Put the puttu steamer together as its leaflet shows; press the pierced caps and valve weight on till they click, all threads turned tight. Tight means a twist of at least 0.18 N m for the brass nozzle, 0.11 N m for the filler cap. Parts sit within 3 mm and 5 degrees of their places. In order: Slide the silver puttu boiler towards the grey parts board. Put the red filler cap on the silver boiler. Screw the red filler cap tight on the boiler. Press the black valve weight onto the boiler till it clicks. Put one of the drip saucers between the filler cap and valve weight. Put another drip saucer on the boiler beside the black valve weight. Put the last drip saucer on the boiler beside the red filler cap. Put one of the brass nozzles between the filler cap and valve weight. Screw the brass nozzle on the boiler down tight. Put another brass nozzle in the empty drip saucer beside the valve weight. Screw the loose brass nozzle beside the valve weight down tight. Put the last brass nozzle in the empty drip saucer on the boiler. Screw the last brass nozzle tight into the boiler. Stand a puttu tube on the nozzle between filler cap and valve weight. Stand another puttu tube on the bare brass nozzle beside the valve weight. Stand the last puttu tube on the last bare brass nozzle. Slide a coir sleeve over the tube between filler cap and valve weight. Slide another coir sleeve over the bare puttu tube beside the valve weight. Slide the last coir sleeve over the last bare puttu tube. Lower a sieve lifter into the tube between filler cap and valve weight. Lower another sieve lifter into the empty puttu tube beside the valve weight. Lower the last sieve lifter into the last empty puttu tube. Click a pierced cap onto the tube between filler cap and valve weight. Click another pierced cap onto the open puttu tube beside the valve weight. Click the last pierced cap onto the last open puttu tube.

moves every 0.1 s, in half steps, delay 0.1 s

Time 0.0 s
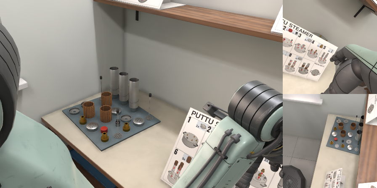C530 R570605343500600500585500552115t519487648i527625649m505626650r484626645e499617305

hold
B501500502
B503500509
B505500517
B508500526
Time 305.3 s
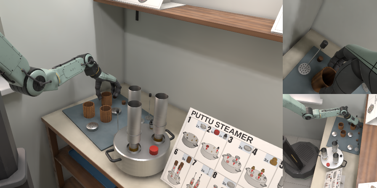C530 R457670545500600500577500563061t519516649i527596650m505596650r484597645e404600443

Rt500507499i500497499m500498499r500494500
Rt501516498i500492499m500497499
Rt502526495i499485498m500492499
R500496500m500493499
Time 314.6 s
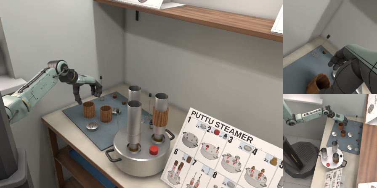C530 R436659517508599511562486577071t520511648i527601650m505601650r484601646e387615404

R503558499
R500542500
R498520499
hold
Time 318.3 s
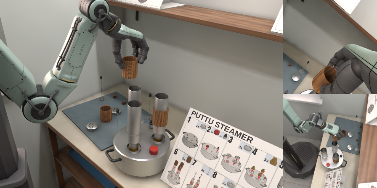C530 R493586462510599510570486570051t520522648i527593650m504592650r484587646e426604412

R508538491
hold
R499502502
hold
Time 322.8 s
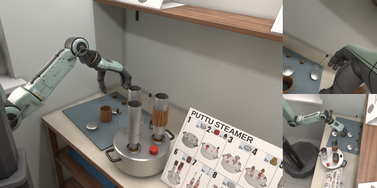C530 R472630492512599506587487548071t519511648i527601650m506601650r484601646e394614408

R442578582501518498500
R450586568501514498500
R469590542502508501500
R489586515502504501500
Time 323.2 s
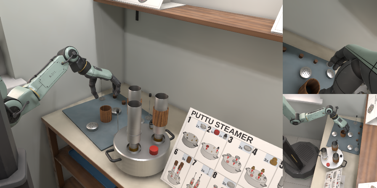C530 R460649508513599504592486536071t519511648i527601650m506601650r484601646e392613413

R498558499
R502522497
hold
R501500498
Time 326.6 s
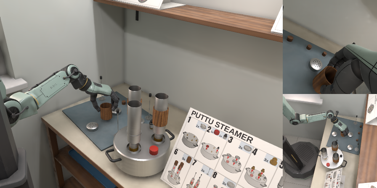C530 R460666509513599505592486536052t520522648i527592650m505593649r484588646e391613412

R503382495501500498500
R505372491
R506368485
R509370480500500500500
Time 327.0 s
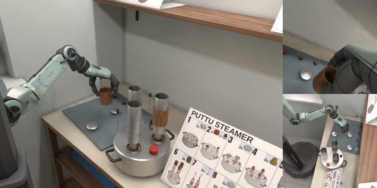C530 R461641508514599506592485536051t519522648i528591650m505593649r484586646e392613414

R513372473
R518372464
R523378456
R530386443
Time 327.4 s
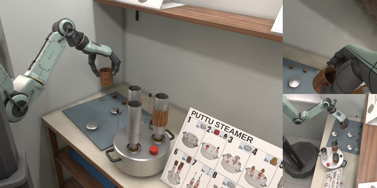C530 R463612502514599507592484536051t519522648i528591650m505593649r484586646e397611421

R536398429
R542414414500500500500
R550434397
R554456390498500499500
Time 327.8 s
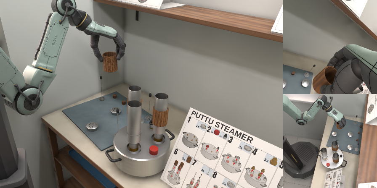C530 R471590487515599507592484536051t519522648i528591650m505593649r484586646e406608426

R554480390
R554494390
R550498393497500501500
R549500394
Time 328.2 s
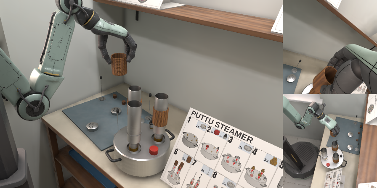C530 R483584462515599507592484536051t519522648i528591650m505593649r484586646e414608418

R550502397
R549502399
R542516414497500501500
R530542439496500502500
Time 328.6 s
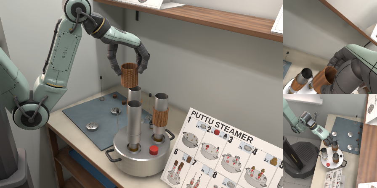C530 R494584439514599507592484537051t519522648i528591650m505593649r484586646e420608406

R514544467
R503522490
hold
hold
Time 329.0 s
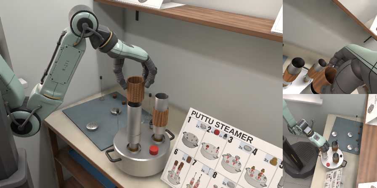C530 R498592430513599506592486537051t519522648i528591650m505593649r484586646e416610401

R500500500
R501510498499500502500
R498528499498500503500
R498536499
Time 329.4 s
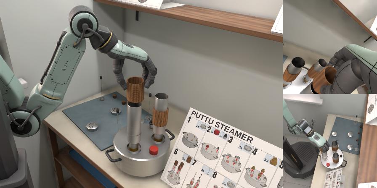C530 R498593430513599505592486537051t519522648i528591650m505593649r484586646e416610401

R498530499
R498532499
R500542500
R500550500
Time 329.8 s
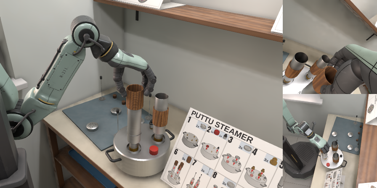C530 R498600430512599504592488537051t519522648i528591650m505593649r484586646e410612400

R498556499
R498562499
R500562500
R500558500
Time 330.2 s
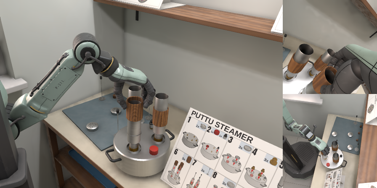C530 R498613430511599504592488537051t519522648i528591650m505593649r484586646e400614398

R498554499
R497544501
R499534502
R500522500
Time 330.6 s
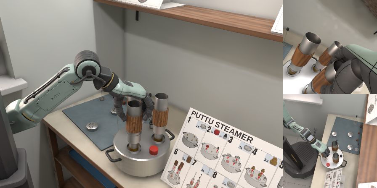C530 R498624430511599504592488537051t519522648i528591650m505593649r484586646e393615396

Rt501525495i499485498m501491499
hold
hold
Rt500512498i499492499m501495499
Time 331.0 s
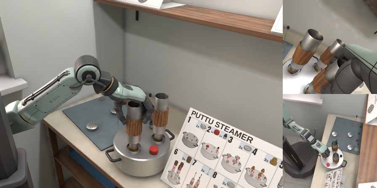C530 R498627430512599504592487537051t519522648i528591650m505593650r484586646e391615396

R500502500499498502500t501500500i500500499m500500499
Rt500499500i500501500r500501500
R500500500500502500500m500501500
R500488500t500499500i500501500m500501500r500502500
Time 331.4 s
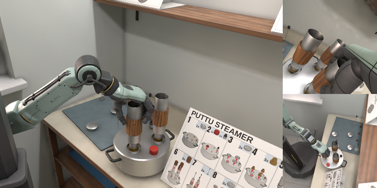C530 R498627430511599504592488538055t519520648i528593650m505594649r484587646e391615396

R500472500i500501500m500501500r500502500
R500452500t500495500i500505500m500505500r500506500
R500440500t500491500i500508500m500508500r500511500
R500430500t500493500i500506500m500506500r500512500
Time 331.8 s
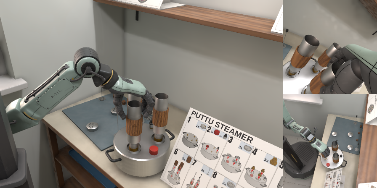C530 R497619430512599504592487537061t519517648i528596650m505597650r484591646e394615397

R500430500m500502500
R501454498
Ri499500500
R500498500
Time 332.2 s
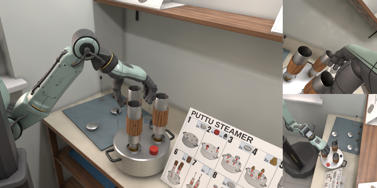C530 R498608430512599504592488537070t519512648i528601650m505601650r484601646e403613398

hold
R501496505t500503500i500498500m500498500r500498500
R506482529t500507500i500494500m500495500r500495500
R511468557499500502500t500510500i500491500m500492500r500492500
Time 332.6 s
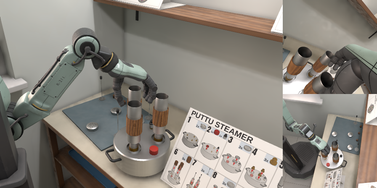C530 R498607431511599504592488537068t519512648i527600650m505600650r484600646e404613399

R518476586500500504500t500511500i500489500m500490500r500490500
R524492608500500504500t500511500i500489500m500489500r500489500
R526498616498500503500t500509500i500489500m500489500r500489500
R525498618t500509500i500489500m500489500r500489500
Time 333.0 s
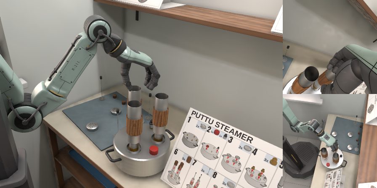C530 R502603451508600503592491537043t519525648i527587650m505588650r484588646e414610407

R523500617501498503500t500509500i500495500m500494500r500494500
R523502617501498503500t500504500i500495500m500495500r500494500
R524506615499500502500t500503500i500497500m500496500
R524512615499500502500i500499500m500499500
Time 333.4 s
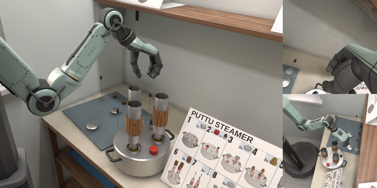C530 R507603477506600502592494538026t519534649i527578650m505579650r484579646e423604421

R523524612501500503500t501509498i500495499m500498499
R524538608501500503500t500502500i500499500m500499500
R521558597501500503500t500505499i500496499m500498500
R519576584501498503500t501511497i500493498m500495499
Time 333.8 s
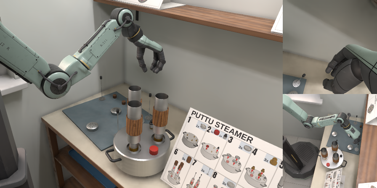C530 R512610502502600500593498537018t520538648i527575650m505576649r484577646e429596434

R514594564t500498500i500501500m500500501
R510604543502500501500t500495501m500501500
R503598523
R500580507m500501500
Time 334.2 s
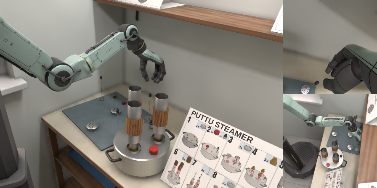C530 R515630515499600499593501538018t520538648i527575649m505576650r484577646e430592440

R501548498
R500518496
hold
hold
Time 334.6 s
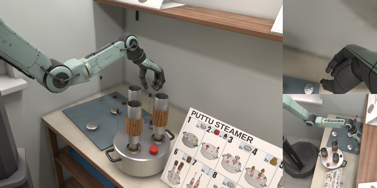C530 R515639515500600500593500538021t520536648i527576649m505576650r484577646e428593439

hold
hold
R501500498
hold
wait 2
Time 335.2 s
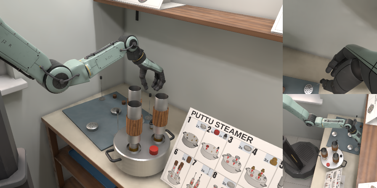C530 R515639515500600500593500538021t520536648i527576649m505576650r484577646e428593439

R500528500
R499552497
R499548497
R500532500
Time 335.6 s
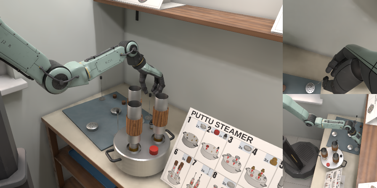C530 R515646515500600500593500538021t520536648i527576649m505576650r484577646e428594439

R500518500
hold
hold
hold
hold
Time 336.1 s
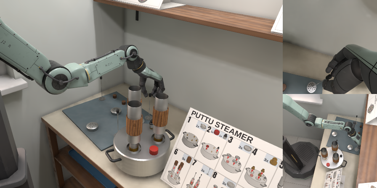C530 R515649515500600500593500538021t520536648i527576649m505576650r484577646e428594438

R498500499500498500500t500501500m500498500r500498500
Rt500504500i500497500m500495500r500494500
Rm500495500
R500498500500502500500i500497500m500495500r500494500
R500498500500500500500t500503500i500496500m500495500r500494500
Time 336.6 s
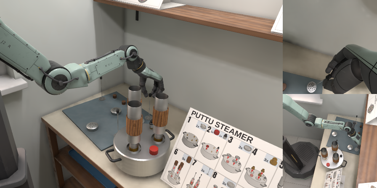C530 R515649515500600500592500539015t520539648i527574650m505572650r484572646e428594438

R500500500m500495500r500494500
Rt500503501i500496501m500495500r500494500
R500500500500502500500t499503501i500496501m500495500r500495499
R500500500500500500500t499504500i500495500m500495500
